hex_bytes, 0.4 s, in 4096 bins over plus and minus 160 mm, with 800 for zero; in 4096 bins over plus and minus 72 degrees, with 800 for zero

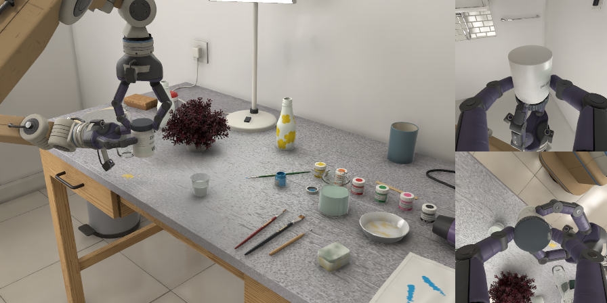R -182 373 964, -3 100 0, -100 -3 9, 40, tips 0 -27 145, 0 30 146. L -190 404 969, 85 -19 -49, 50 -1 87, 40, tips 0 29 145, 0 -27 146. Camera 589, 0 42 91, 100 1 0

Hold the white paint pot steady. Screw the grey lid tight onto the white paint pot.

800800800800800800A4A80068F878800A1C8DB800800800800800800CCC800800800800800800
